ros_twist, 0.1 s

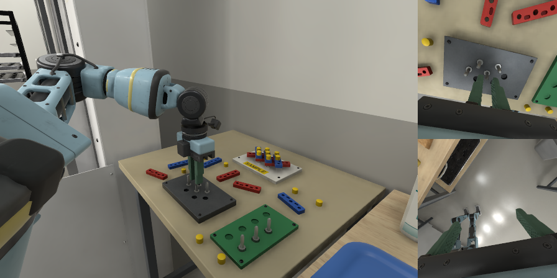R 415 -379 296, 0 0 -100, 0 -100 0, 110. L 281 553 60, -1 0 -100, 58 -82 0, 17. Base. Camera 317 -4 388, 0 93 -36, 100 -1 -2

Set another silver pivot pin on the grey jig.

right_twist: {linear: {x: 0.000, y: 0.000, z: 0.000}, angular: {x: 0.00, y: 0.00, z: 0.00}}
right_gripper: {position: 0.110}
left_twist: {linear: {x: 0.109, y: -0.143, z: 0.023}, angular: {x: 0.00, y: 0.00, z: 0.00}}
left_gripper: {position: 0.017}
cmd_vel: {linear: {x: 0.000, y: 0.000}, angular: {z: 0.00}}
